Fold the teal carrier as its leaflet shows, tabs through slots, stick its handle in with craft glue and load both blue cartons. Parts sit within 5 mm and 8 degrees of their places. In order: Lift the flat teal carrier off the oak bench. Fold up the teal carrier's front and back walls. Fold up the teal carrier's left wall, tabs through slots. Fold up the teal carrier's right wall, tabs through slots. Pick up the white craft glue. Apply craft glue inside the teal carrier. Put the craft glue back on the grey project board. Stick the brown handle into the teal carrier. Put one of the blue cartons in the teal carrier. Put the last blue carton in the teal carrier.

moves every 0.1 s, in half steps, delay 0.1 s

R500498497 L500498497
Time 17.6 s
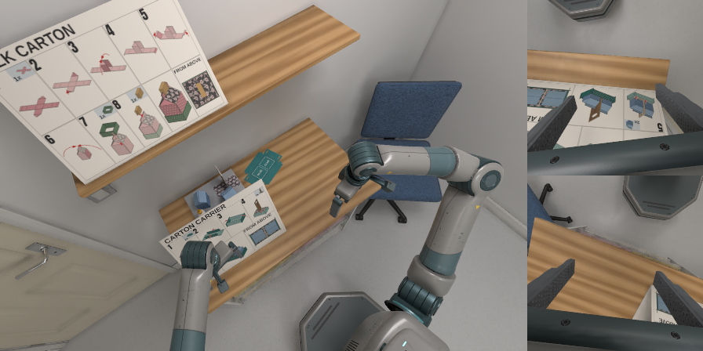C561 R551709333500600500431500427128e631670332 L445726279500600500431500427128e448674195

L508498491
L520498480
L535498464
L549498450
L552498450e502486455
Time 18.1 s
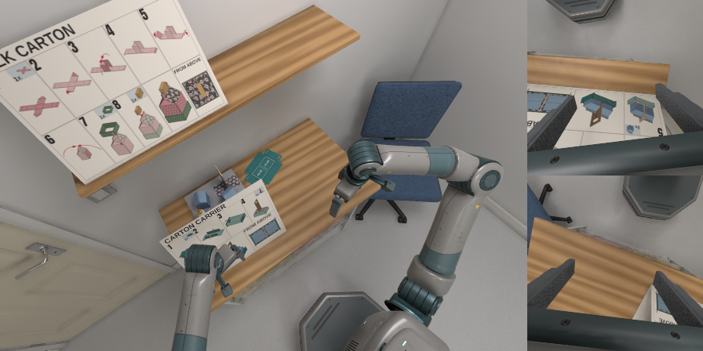C561 R551709333500600500431500427128e631670332 L449726275500600500431500427128e448674192

L545498457e505488463
L528498471
L515498484
hold
hold
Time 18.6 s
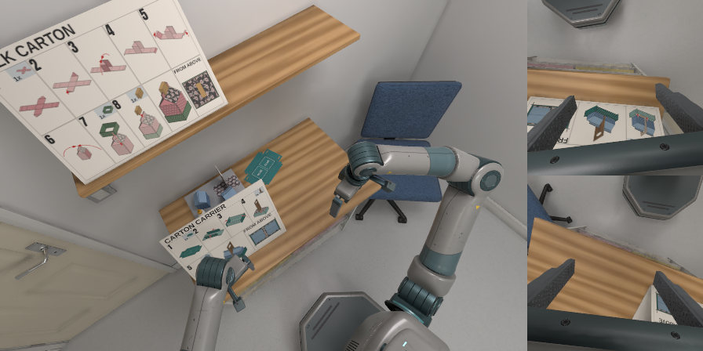C561 R551709332500600500431500427128e631670332 L456726268500600500431500427128e449671185

hold
hold
hold
L500498497
L501498496
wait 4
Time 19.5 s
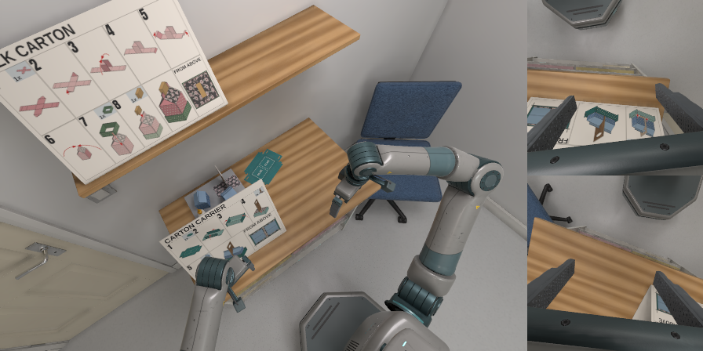C561 R551709332500600500431500427128e631670332 L456725268500600500431500427128e449671184

R501496499 L500496497
R501490499e499492501 L500490497e499494501
R501482499e499484501 L500482497e499484501
R501472496e497474503 L501472499e500474503
R501464496e497466503 L501464499e499466504
R500456497e496456501 L501456499e499458504
R501448499e496450501 L500448497e499452504
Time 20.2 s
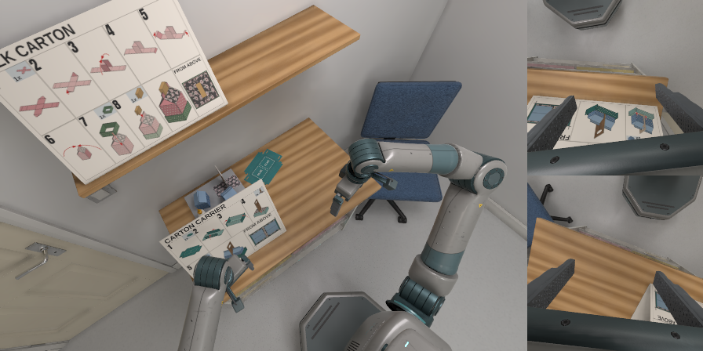C561 R551705332500600500431500427128e631666332 L456721268500600500431500427128e449667184

R501440499e494446500 L500440497e500448503
R501434496e493444499 L500434497e501446504
R500436497e493444499 L501436499e501448504
R500442497e494448500 L503442497e499450504
R501446499e496450501 L503448497e499452504
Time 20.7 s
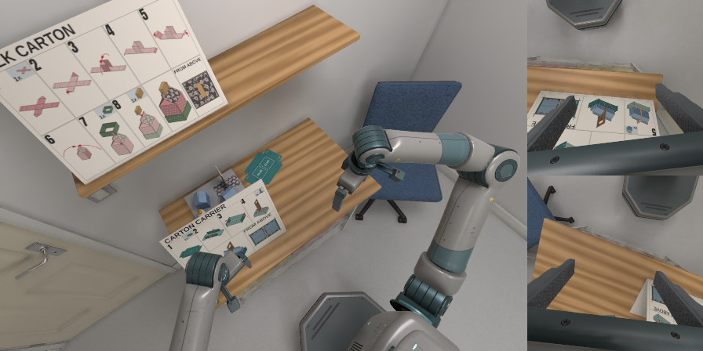C561 R551692332500600500431500427128e630655332 L456709268500600500431500427128e449656185

R501450499e497452503 L500452497e497452503
R501450499e497450503 L500450497e497450503
R500448497e496448501 L500448497e497448503
R500444497e496446501 L501444499e500448503
R500446497e496448501 L501446499e499450504
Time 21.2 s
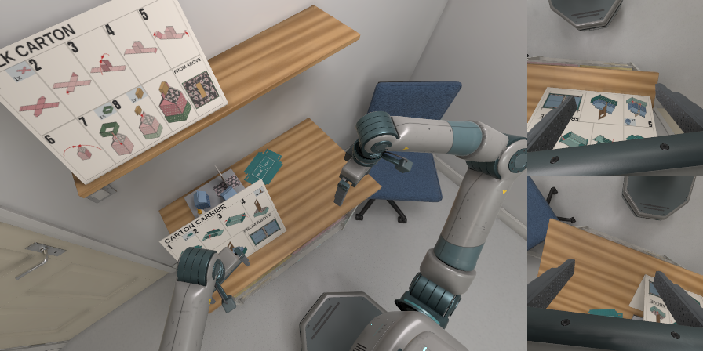C561 R551681333500600500431500427128e630644332 L456698268500600500431500427128e449645185

R501448496e496448501 L501448499e499450504
R501446496e496448501 L500448497e497450503
R501446499e496448501 L500448497e499450501
R501446499e496448501 L501448496e499450501
R501446499e496448501 L501446496e500450503
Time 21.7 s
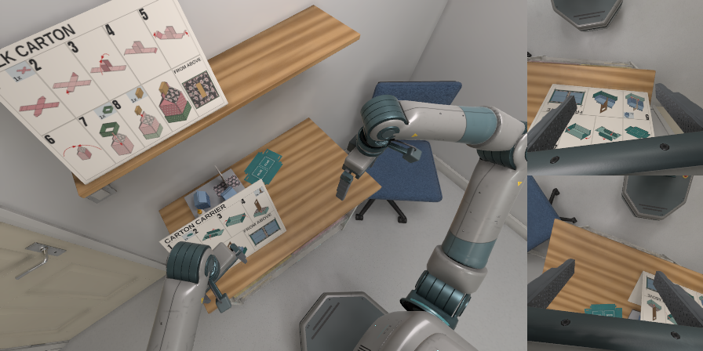C561 R551670332500600500431500427128e630632332 L456686268500600500431500427128e449633185

R501446496e496448501 L501446499e499450504
R501444496e496448501 L501444499e499450504
R500448497e496448501 L501446499e499450504
R500446497e496448501 L500446497e500450503
R500448497e496450501 L500448497e500450503
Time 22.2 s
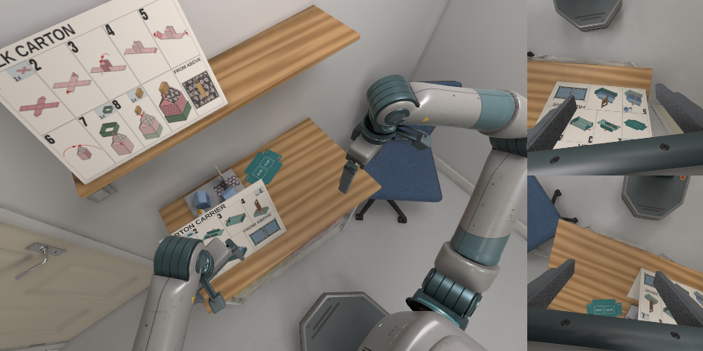C561 R551658333500600500431500427128e630621332 L456675268500600500431500427128e449622185

R501450496e497450503 L501450496e497452503
R503446497e496448501 L503446497e497450503
R501446499e496448501 L503446497e497450503
R501446499e496448501 L500446497e499450504
R500446497e496448501 L500448497e499450504
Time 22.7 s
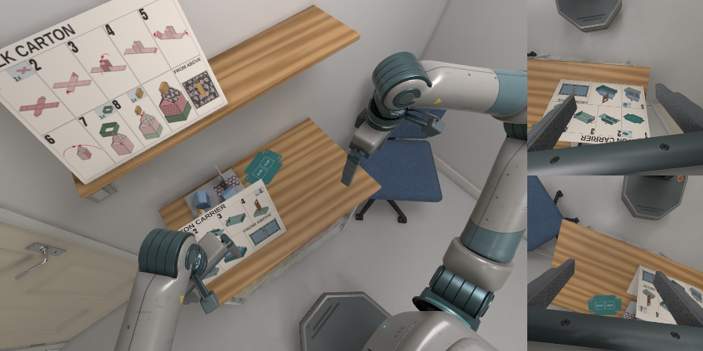C561 R551647333500600500431500427128e630609332 L456663268500600500431500427128e449611185

R500446497e496448501 L500446497e499450504
R501448496e496448501 L500448497e499450504
R501448496e496450501 L503448497e499450504
R501448496e496450501 L503448497e499450504
R501448499e496450501 L503448497e499450504
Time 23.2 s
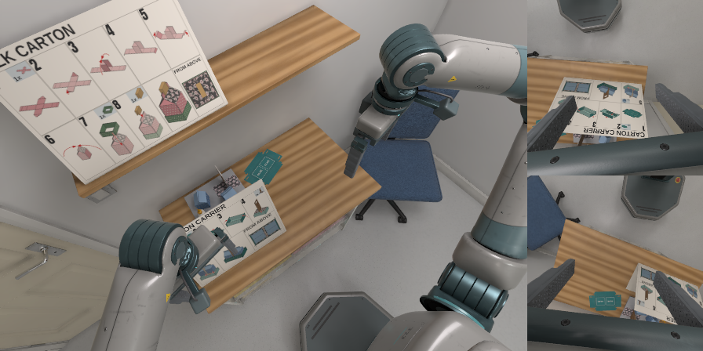C561 R551636333500600500431500427128e630598332 L456652268500600500431500427128e449599185

R501452499e497450503 L500452497e497452503
R501458499e499452504 L500460497e496454501
R501468496e499462504 L500468497e496462501
R501478496e497474503 L500478497e497476503
R501486496 L500486497
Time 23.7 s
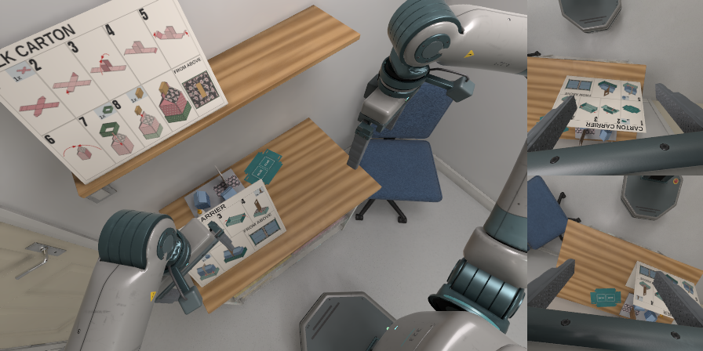C561 R551626333500600500431500427128e631588332 L456643268500600500431500427128e449589184

hold
hold
hold
hold
B501498499
B504491495
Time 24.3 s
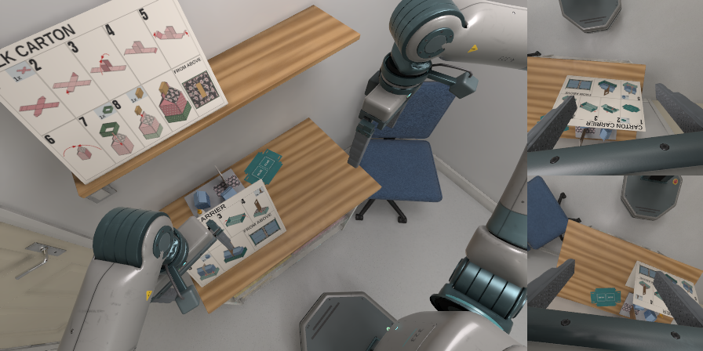C561 R551625333500600500431500427128e631586332 L456641268500600500431500427128e449587184

B509480490
L506498506 B515468484
R509504514 B520457479
B523449474
B525443471
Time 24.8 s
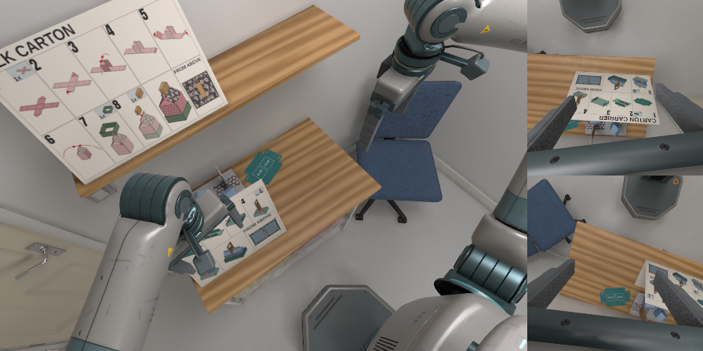C561 R560625345501600500428501431128e641586343 L463641285501600500428501430128e453587203

B526440469
B526440469
B525444471
B523449474
B519456477
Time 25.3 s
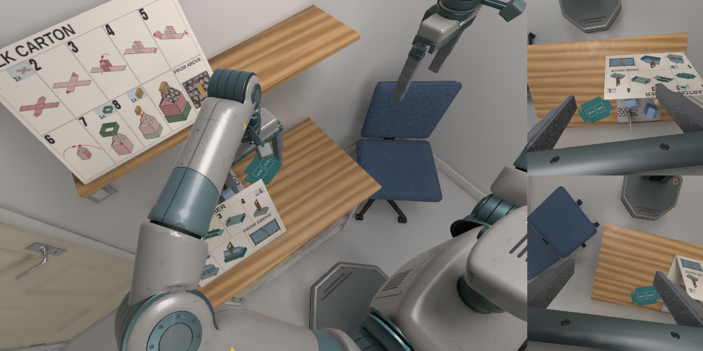C561 R589625379500600500421500439128e668586366 L486641330500600499421500439128e465587248

B515466482
B511478488
B505490494
hold
hold
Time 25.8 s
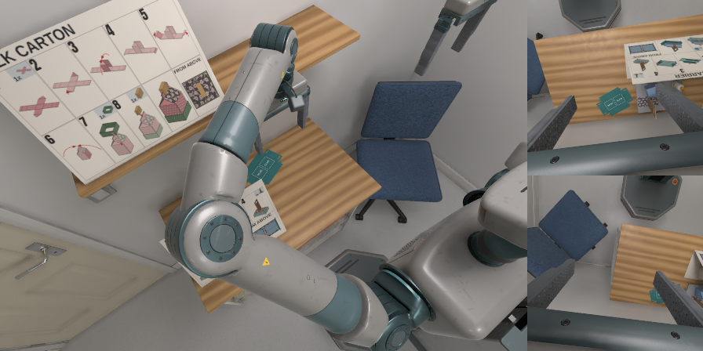C561 R605625395500600499418499443128e682586377 L499641352500600499418499443128e473587270

hold
hold
hold
hold
hold
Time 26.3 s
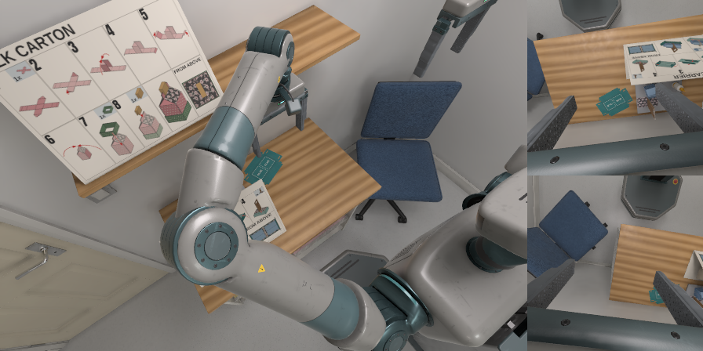C561 R604625394500600500418500443128e682586377 L498641351500600500418500443128e474587270

hold
hold
hold
hold
hold
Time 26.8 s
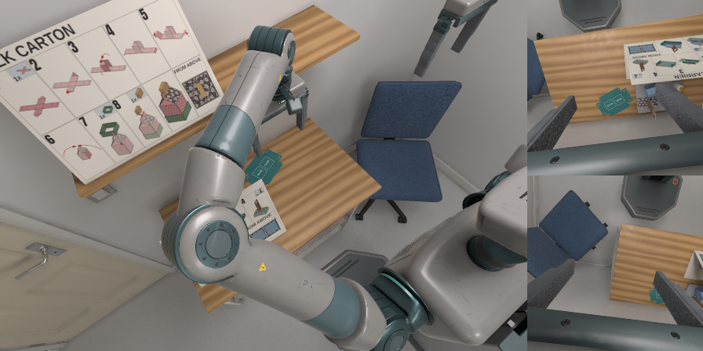C561 R604625394500600500418500443128e682586377 L498641350500600500418500443128e474587270

L494520506502492504500
L485542512505484508500
L472574522508472510500
L462594530511466512500e488516511
L458606537515460514500e490516515
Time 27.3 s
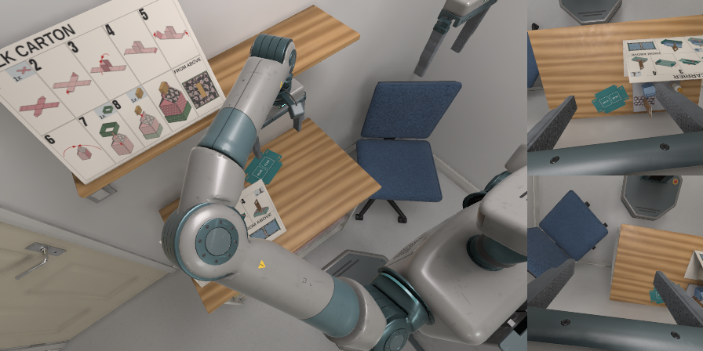C561 R604625394500600500418500443128e682586377 L496648353497600502423498437128e473588271

L458610537516460515486e493514519
L460610536518458513500e492518523
L460610534520460513500e493520526
L460608534521460511500e490526531
L459608535521460511500e475546536
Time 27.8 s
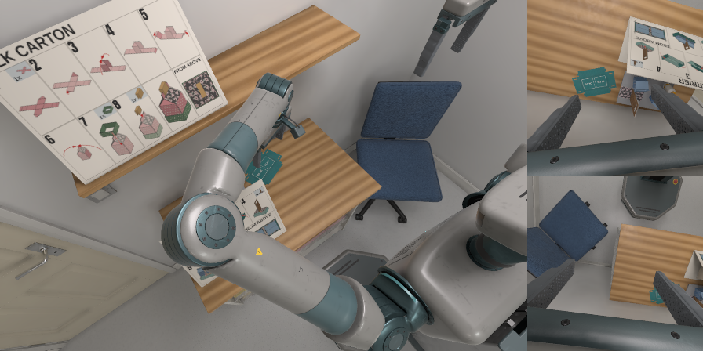C561 R604625394500600500418500443128e682586377 L487672362485598510446500416114e471592275

L459608538522460509500e469558542
L457608542523460508500e459576545
L453606544523460505500e463578547
L452604546522458502500e460592548
L452602546520458498500e467590548
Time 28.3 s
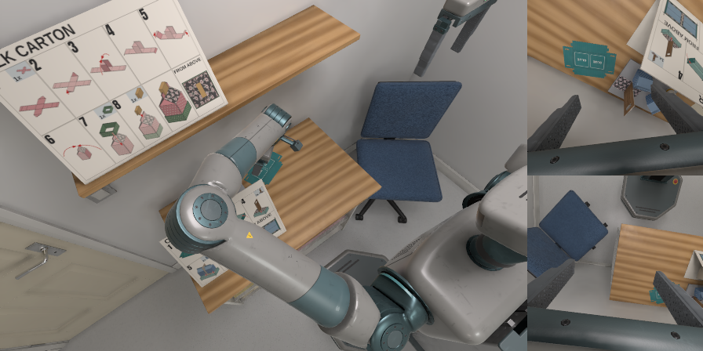C561 R604625394500600500418500443128e682586377 L477696371473595519473511404114e465604283

L453602544519458496500
L457598542514458492500
L461596535512456489500
L467594529507456485500
L472592522505458482500
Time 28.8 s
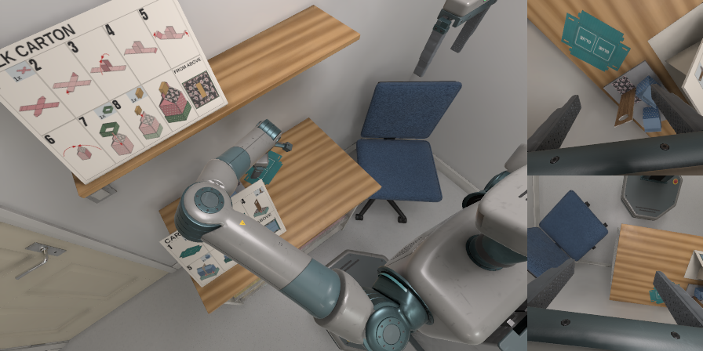C561 R604625394500600500418500443128e682586377 L467718380470593520506523403114e459621293

L476590516501460479500
L479588510499460478500e495570530
L481588507499460478500e499570532
L484588506498458480500
L486588503498458480500
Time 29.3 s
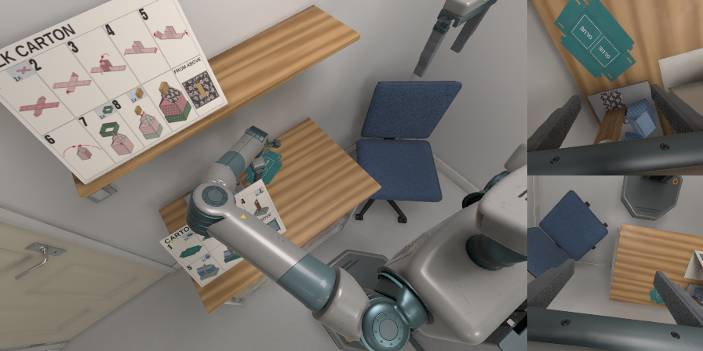C561 R604625394500600500418500443128e682586377 L462738385479597513539520410114e458637300

L488590504496458481500
L487590501496458481500
L488592500495458482500
L491592499496458483500
L494588498495460485500
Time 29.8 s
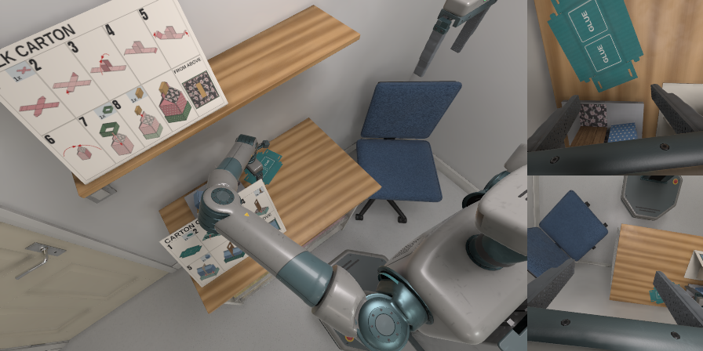C561 R604625394500600500418500443128e683586377 L459758386491600504568509427114e458653306

L497572498496466488500
L499552497496474491500
L499528497
L501510498499494497500
hold
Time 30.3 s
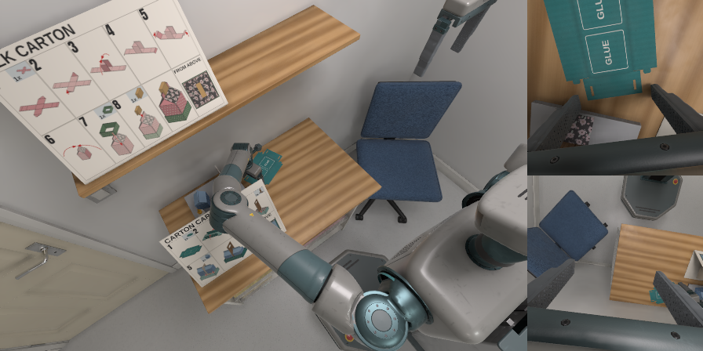C561 R604625394500600500418500443128e683586377 L458773386500600500583500445114e461667310

hold
L499498497
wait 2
L498502499502500501500
L498510499
L499518497
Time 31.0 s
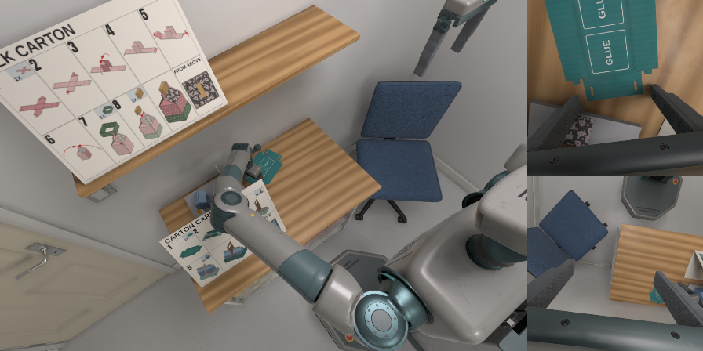C561 R604625394500600500418500443128e683586377 L458774386500600500584500445114e461667310

L499514497
hold
L501502498500500500474
hold
hold
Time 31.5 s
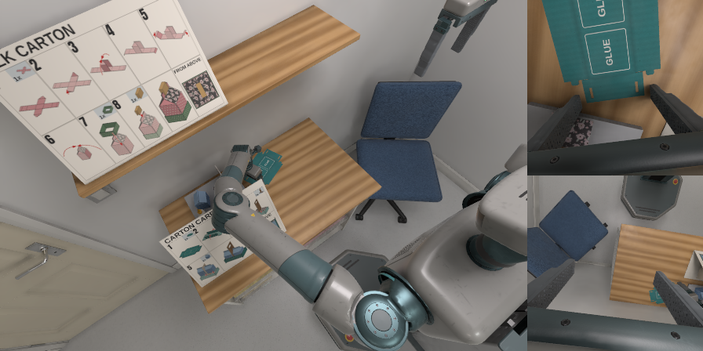C561 R604625394500600500418500443128e682586377 L458776386500600500584500445096e461669310

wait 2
L499490497502500501494
L499476497
Re496500502 L499450497e498466499
L502432497
L502442497
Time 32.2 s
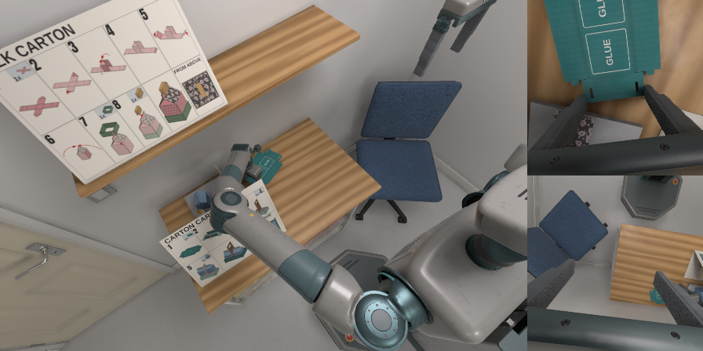C561 R604625394500600500418500443128e682586377 L458773386500600501584501445093e461666309

L502468497498500499500
hold
hold
hold
R488520493496504502500e492520528 L511496498
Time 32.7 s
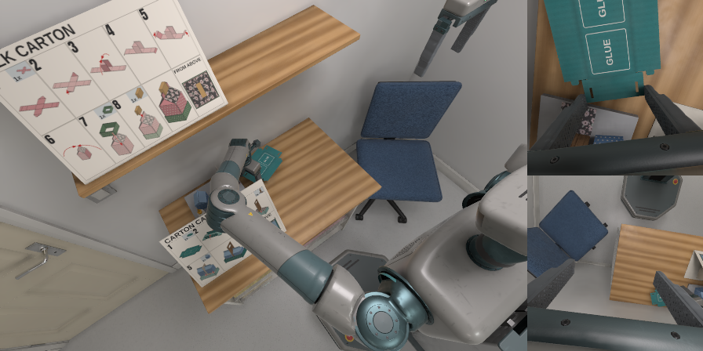C561 R604625394500600500418500443128e682586377 L458766386500600500584500445093e460661309

R473546487492510505500e489532540 L523494493
R456580484486518508500e486538548 L539492494499500502500
R440602483480522509500e484536544 L549494493
R432614481476526511500 L556492490497500501500
R430618479478526512500e479558563 L555492488497500501500
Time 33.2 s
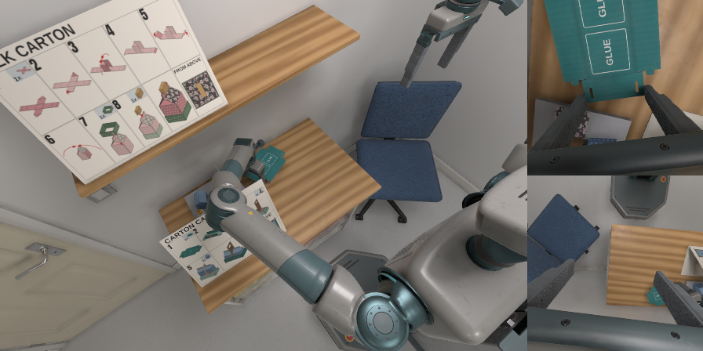C561 R597636392496600493413493451128e681591383 L463765385499600500584500446093e461659309

R430618477477526514500e479562563 L555490485
R430618477477526514500e478560557 L555490485
R428618478477526514500e473552549 L554492482
R428618478477526514500e470552547 L551492480498502499500
R426616479477526514500e468552546 L549492479
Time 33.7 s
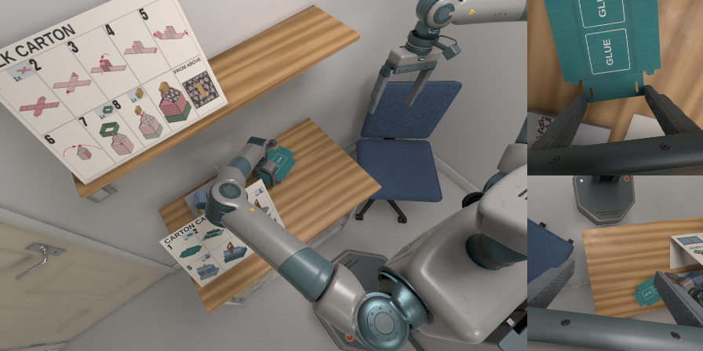C561 R582663388485596478407479471128e677602395 L475764383499600498584500446093e462655310

R427618480478526512500e465554544 L549492479
R426616482478528512500e461556544 L550492477
R426618482478528512500e458560544 L548492476500502500500
R426616482477526514500e458564544 L547492475
R426616482477526514500e452568543 L546492472501502498500
